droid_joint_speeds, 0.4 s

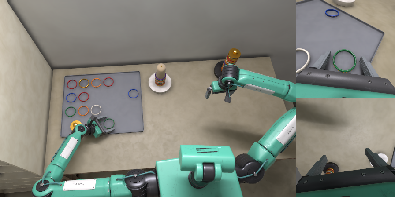R joints 121 52 -94 119 -64 98 -112, 451 -217 1071, 0 0 -100, 0 100 0, 110. L joints 59 88 -88 108 145 -36 92, 489 383 779, 35 -74 -58, -90 -43 0, 84. Torso joints 526. Base. Camera -56 220 2281, 41 -6 -91, -15 -99 0

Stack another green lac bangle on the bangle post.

[0.00, 0.00, 0.00, 0.00, 0.00, 0.00, 0.00, 0.00, 0.01, 0.00, 0.00, 0.00, -0.03, -0.01, 0.02, 0.49, 0.000, 0.000, 0.000, 0.000]
